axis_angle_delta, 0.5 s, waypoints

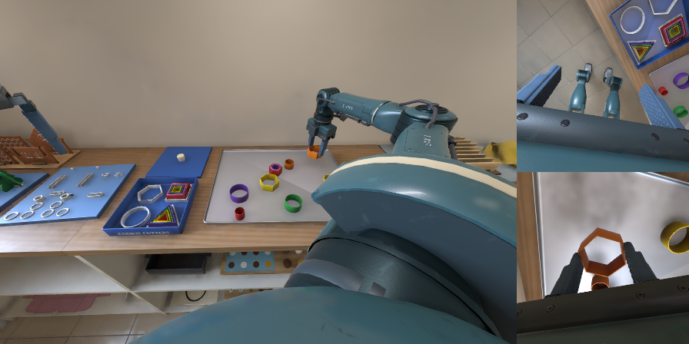R 346 -673 85, -1 -1 -100, -94 33 0, 56. L 511 57 323, 0 0 -100, 0 -100 0, 110. Base. Head -46 40. Camera 88 -61 479, 53 -55 -64, -72 -70 0

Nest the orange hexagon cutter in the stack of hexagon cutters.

right position: 6.9 13.3 -0.5; rotation: 0.03 0.01 1.00 23.5; gripper: 5.3
left position: 0.0 0.0 0.0
base: 0.0 0.0 0.0
